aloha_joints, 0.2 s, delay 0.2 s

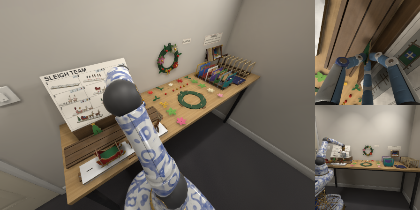R joints -14 29 -36 87 17 70 -21, 541 -92 93, 0 0 -100, 100 -4 0, 8, tips 0 -12 147, 11 6 147, -11 6 147. Torso joints 402. Base. Head -38 42. Camera 6 100 613, 59 -46 -67, -61 -79 0
[-0.250, 0.502, -0.621, 1.516, 0.304, 1.220, -0.374, 0.06, 0.000, -0.012, 0.147, 0.011, 0.006, 0.147, -0.011, 0.006, 0.147, 0.402, 0.000, 0.000, 0.000, -0.661, 0.735]

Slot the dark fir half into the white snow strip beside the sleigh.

[-0.249, 0.504, -0.620, 1.514, 0.304, 1.220, -0.374, 0.00, 0.000, -0.008, 0.146, 0.007, 0.004, 0.146, -0.004, 0.002, 0.146, 0.402, 0.000, 0.000, 0.000, -0.660, 0.735]
